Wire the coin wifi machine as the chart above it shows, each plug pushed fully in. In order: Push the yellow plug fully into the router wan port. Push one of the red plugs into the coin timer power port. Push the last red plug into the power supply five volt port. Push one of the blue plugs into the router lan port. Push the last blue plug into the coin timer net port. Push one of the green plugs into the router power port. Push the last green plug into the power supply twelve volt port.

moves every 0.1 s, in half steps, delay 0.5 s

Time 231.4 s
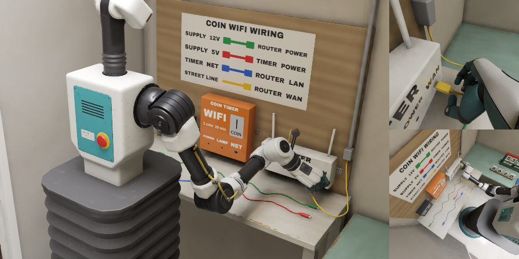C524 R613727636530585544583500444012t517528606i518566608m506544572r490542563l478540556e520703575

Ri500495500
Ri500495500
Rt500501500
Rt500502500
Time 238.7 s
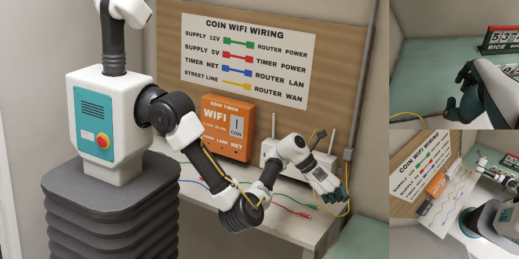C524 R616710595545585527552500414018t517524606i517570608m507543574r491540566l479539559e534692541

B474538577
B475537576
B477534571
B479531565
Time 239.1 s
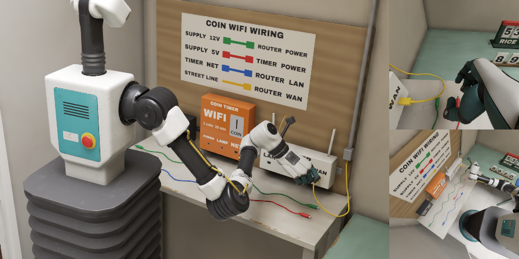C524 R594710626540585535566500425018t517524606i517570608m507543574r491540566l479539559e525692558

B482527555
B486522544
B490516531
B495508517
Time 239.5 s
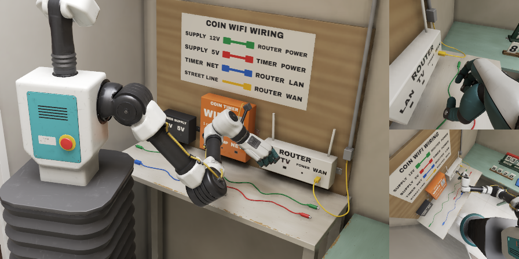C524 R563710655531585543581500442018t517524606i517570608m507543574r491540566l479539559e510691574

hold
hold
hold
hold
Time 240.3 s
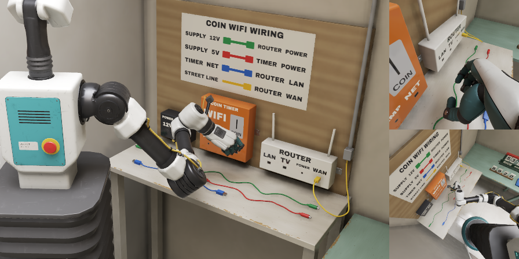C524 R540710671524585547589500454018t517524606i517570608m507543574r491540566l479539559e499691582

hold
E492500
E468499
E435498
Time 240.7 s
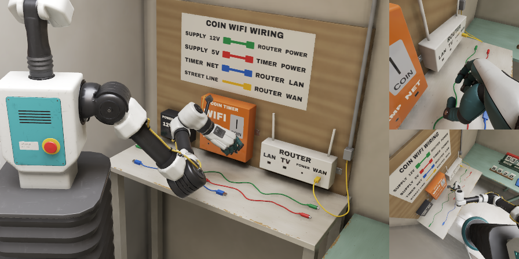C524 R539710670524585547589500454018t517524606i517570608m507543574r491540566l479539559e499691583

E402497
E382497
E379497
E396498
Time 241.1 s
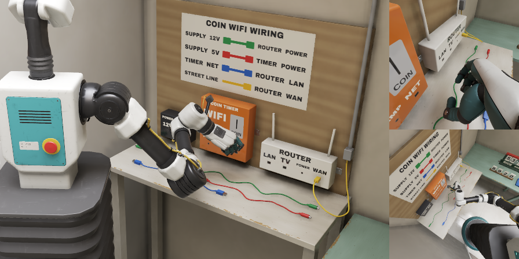C524 R539710671524585547589500454018t517524606i517570608m507543574r491540566l479539559e499691582

E429498
hold
hold
hold
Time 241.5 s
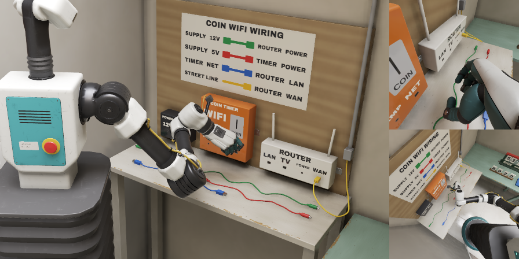C524 R539710671524585547589500454018t517524606i517570608m507543574r491540566l479539559e499691582

hold
hold
hold
R538504479500526500500
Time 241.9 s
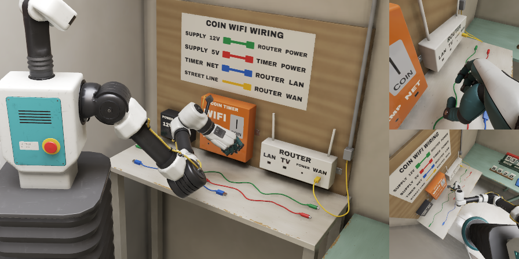C524 R539710670524585547589500454018t517524606i517570608m507543574r491540566l479539559e499691582

R580512457500548500500
R601518441500552500500
R599520434500544500500
R594520427500536500500
R589520423498532499500
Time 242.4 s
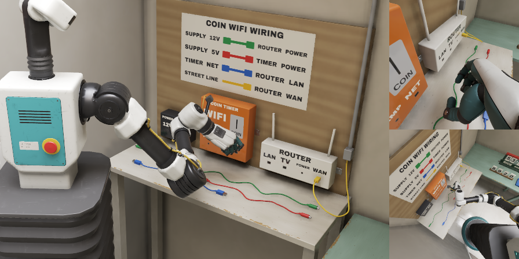C524 R540710670525585547588500453018t517524606i517570608m507543574r491540566l479539559e499691582

R585522419498530499500
R580524416500528500500
R578524412500526500500
R575526409500526500500
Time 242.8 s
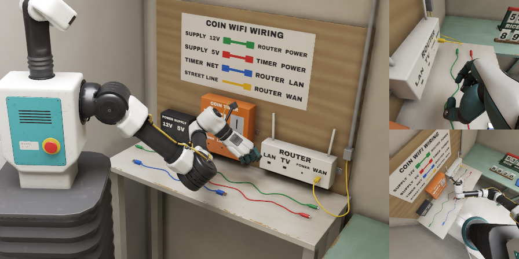C524 R560715658539585536567500426018t517524606i517570608m507543574r491540566l479539559e506685582

R572532409500528500500
R568536408500530500500
R565544409500532500500
R560550415498532499500
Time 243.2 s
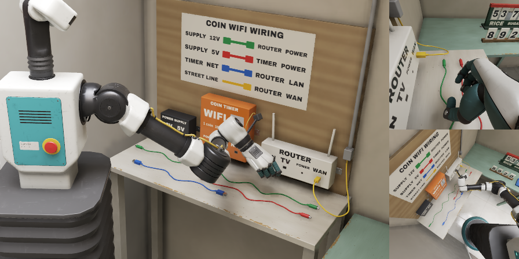C524 R580721639546585526549500413018t517524606i517570608m507543574r491540566l479539559e518670573

R542556436498524499500
R522552461499514502500
R506532484500506500500
R498510496
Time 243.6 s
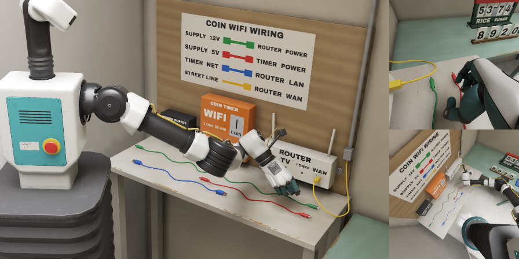C524 R596729620551585516530501405018t517524606i517570608m507543574r491540566l479539559e519667572

hold
hold
hold
hold
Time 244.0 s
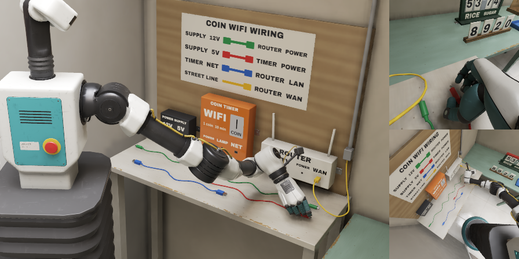C524 R603739610552585510518501402018t517524606i517570608m507543574r491540566l479539559e513676580

R494494501
hold
R494494501
R494494501
hold
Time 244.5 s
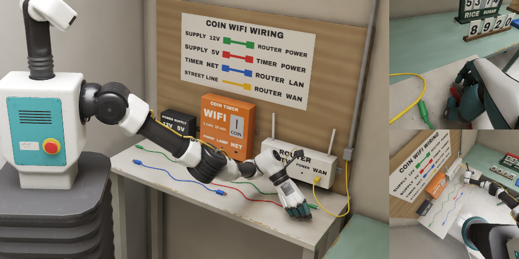C524 R603740610552585510518500402018t517524606i517570608m507543574r491540566l479539559e513676580

hold
hold
R497500497
R497506497
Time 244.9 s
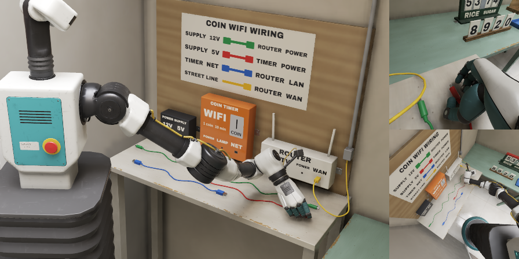C524 R602739610552585510518500402018t517524606i517570608m507543574r491540566l479539559e513676580

R497514497
R496514499
R496512499
R494510501
R496504499
hold
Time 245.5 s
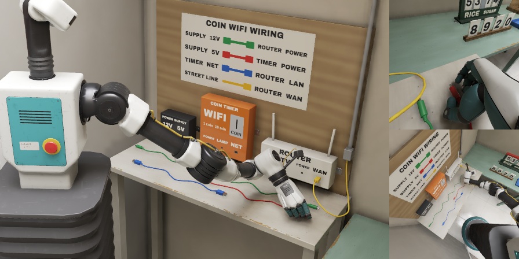C524 R602740610552585510518500402018t517524606i517570608m507543574r491540566l479539559e513677581

hold
R496500499t500505500i500495500
hold
hold
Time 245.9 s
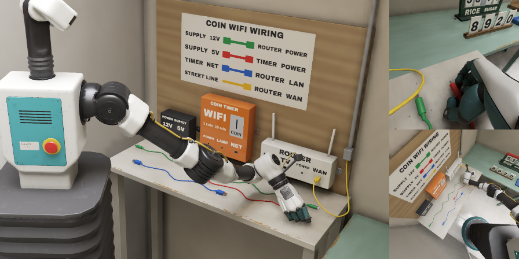C524 R602744610552585510518500402018t517524606i517570607m507543574r491540566l479539559e510679584

Ri501495500
Rt500502500
Rt500502500i501496500
Rt500503500i500496500
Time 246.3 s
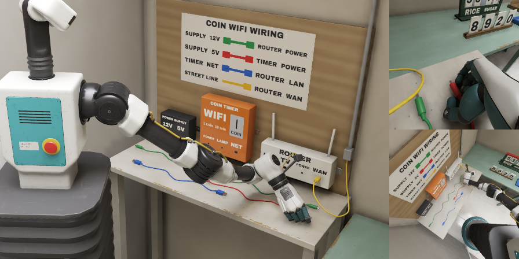C524 R602744610552585510518500402015t517526606i517567607m507543574r491540566l479539559e510679585

Rt499504500i500496500
Rt499504500i499501500
Rt499501499i500499499
Rt500503498i501496498m500500497r499500497l500500498
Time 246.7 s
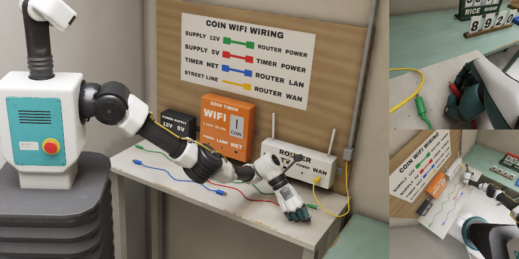C524 R602744610552585510518500402009t518529606i518563607m507543574r491540566l479539559e510679585

Rt500505497i501493497
R497494497m500500497r500500497l501500497
R496488499t500506498i501494498m500500497r500500497
R497478497t501505499m500500497l501501497
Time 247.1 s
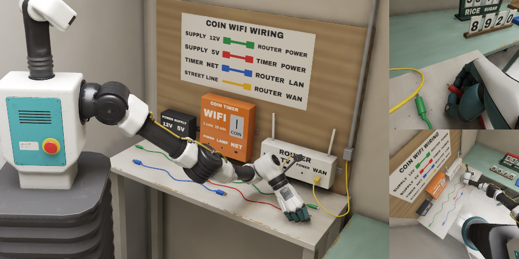C524 R602744610552585510518500402005t518532606i518560607m507543574r491540566l479539559e510679585

R496470499t500502500i500497499m500500497r500500497
R497462497t500501500i500498499m500500497l500500498
R496462499m500500497r500501498l500500498
R496470499m500501498l500501499
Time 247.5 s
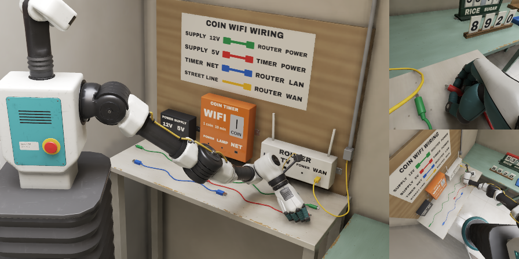C524 R602744610552585510518500402002t518534605i519558606m507543571r490540563l479539557e510679585

Rr500501499l500501499
hold
R497496500
hold
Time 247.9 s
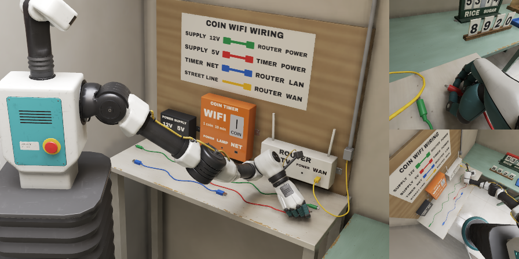C524 R602739610552585510518500402001t518534606i518558607m507543566r490540560l479540554e514675579

hold
R488458527500496500500
R478426555499490502500
R460416573497486500500t501501499i501496498r500501499
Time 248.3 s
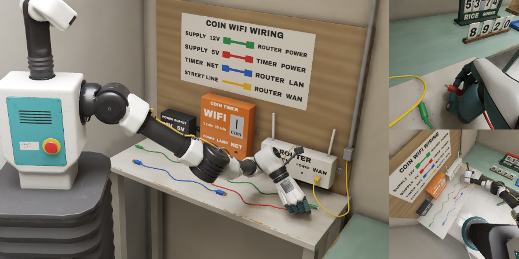C524 R602737610552585510518500402002t518534606i518558607m507544565r490541558l479541553e515674578

R442436577499482502500t501502499l500501499
R428450578500480500500t501503499i501495498m500500499r499501498
R422460576499480502500t501504498i501494497
R418470575499482502500t501505498m500501498r500501499l500500499
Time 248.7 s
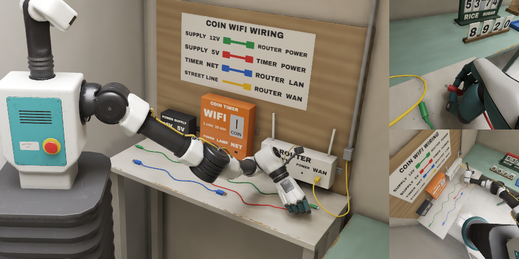C524 R601733613552585511520501402002t518534606i518558607m507544565r490541558l479541553e517671577

R418476575500480503500t501506497i501494496r500501499
R416480573500480503500i501494497
R415484575500480500500t501507498i501492497
R412488575500480500500t501506498i501493497
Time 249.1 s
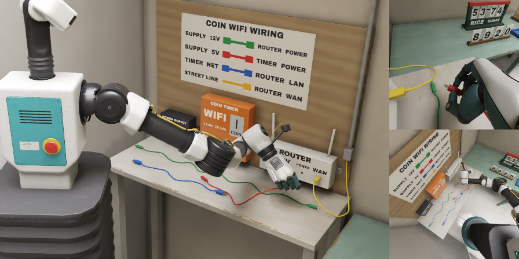C524 R590721629550585516532499405002t518534606i519558607m507544564r490542557l478542552e518669576

R412490575499478502500i502492496
R413492574499478502500t501507497
R413494574500476500500t501506498i501494497
R413498574500476500500t501503499i500496498
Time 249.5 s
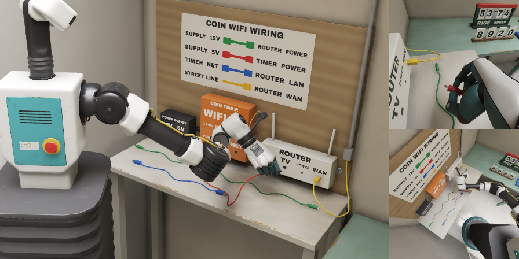C524 R573717644546586522544500410002t518535605i518557607m507545563r490543556l478541551e511679582

R416500573499476502500t501502499i500497498m500499501
R416504573500474503500r500500501l501500501
R418506575500472503500m500499502r500499501
R416510576500470500500r500499501
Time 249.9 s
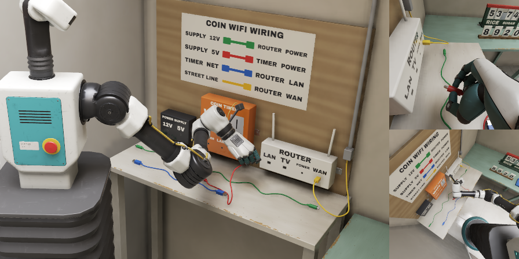C524 R558715658542587527556499417001t518534606i519557608m507545563r490543556l478541551e501688590

R418512577499466502500
R422518578500462503500t501503499l500500501
R431522578500462503500
R447530573502474501500
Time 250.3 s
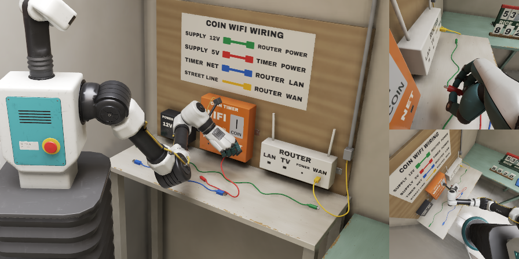C524 R538716675534587535571500430002t518534606i519557608m507544564r490543557l478541551e482697603

R468534564t501504498i501495497
R483530546t501505498i501494497m500501499r500501499l500500499
R489520530t501506498
R494508513t501505498m500501498
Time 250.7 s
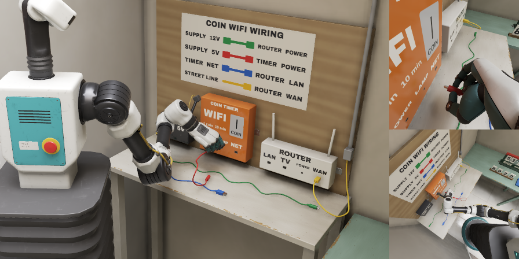C524 R524719690526588540584500446001t518534606i519557608m507544565r490542557l479541552e471698609

R497498503500500500500t501503499i500497498m500500499
Rm500500501
Rr500500501l501500501
Rm500499501
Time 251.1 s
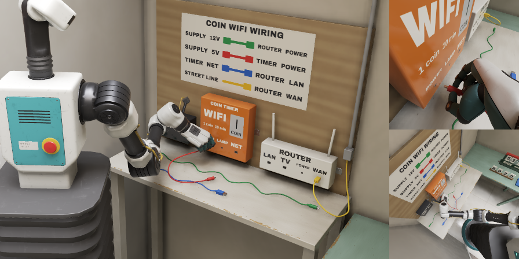C524 R516727704520588543590501456002t518534606i519557608m507545564r490543557l478541552e462696618

hold
hold
R501498496
hold
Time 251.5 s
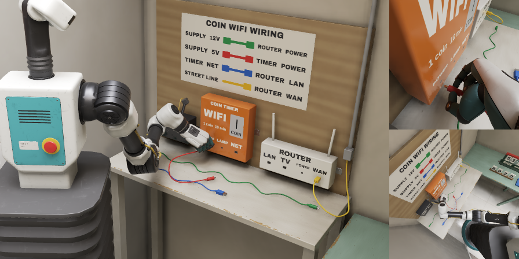C524 R515727705520588543590501456002t518534606i518557608m507545564r490543557l478541552e462696619

hold
hold
R501494498505500497500
R504492501509500495500
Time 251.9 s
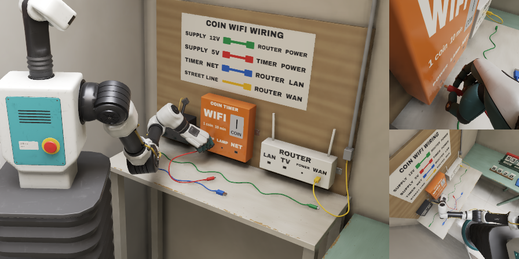C524 R515727705520588543590501456002t518534606i518557608m507544564r490543558l479541552e462696619

R504494501
R505494504
R503496505
R503496505
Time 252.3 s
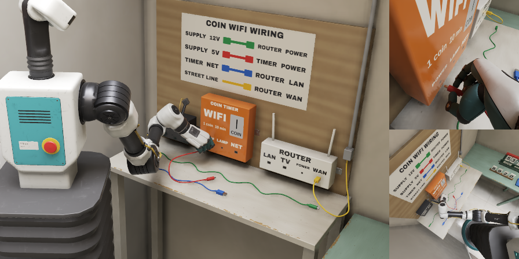C524 R516728705520588543590501456002t518534606i518557608m507544564r490543558l479541552e462696618

R502496504
R502496504
R502494504
R502494504
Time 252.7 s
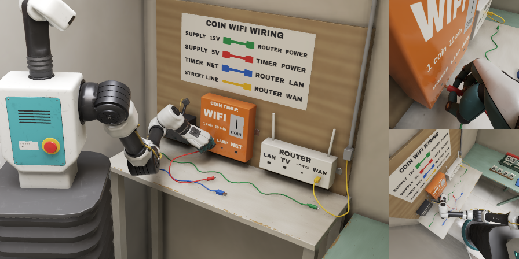C524 R517727706522586546590501456002t518534606i518557608m507544564r490543558l479541553e463696618

R502496504i501495498
Rt501504498m500501500r500500499l500500499
R499496502501500498500t501505498i501494497m500501499
Rt501506498i501493497
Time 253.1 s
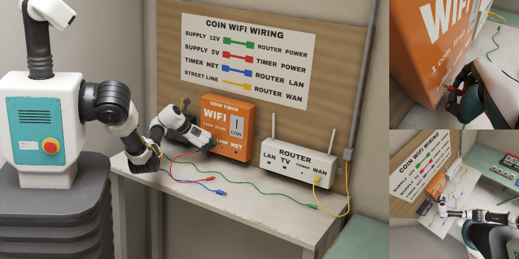C524 R518727707522586546590501456002t518534606i518558608m507544564r490543558l479541553e463695619

Rt501507497i501493496m500500499r500500499
R499496502500500500500
Ri502492496
Rt502511495i502488493
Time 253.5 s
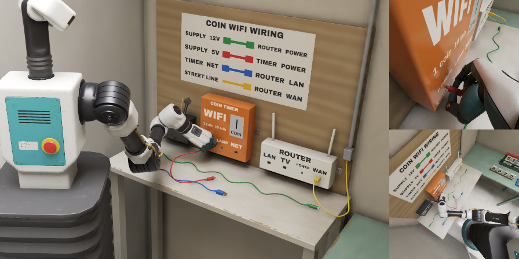C524 R518727707523586546590500456002t518534606i518557607m507545564r490543557l478541552e463695620

R496496502t503520489i504481487m500500501r500500501l500500501
Rt504526483i503474478
Rt504527481i501474478r499500500l501500500
R495496503i505473478m500500499l500500499
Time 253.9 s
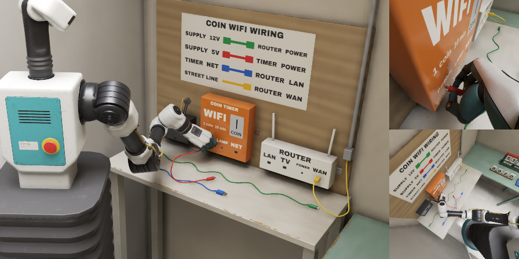C524 R519727707523586546589500455001t518535606i519557608m507545563r490543556l478541551e463695620

R496496505r500501499
R498494509
R500494510
R498496512
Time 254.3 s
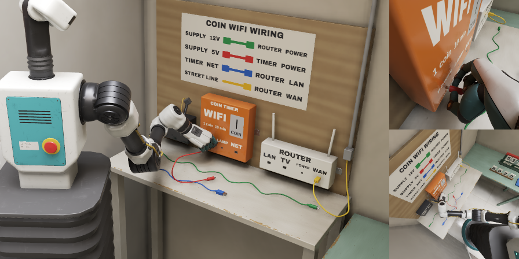C524 R519727708523586546589500455000t516537605i519558608m507545564r490543557l478541552e463695620

R500496513
R499494514
R500494516
R500494518
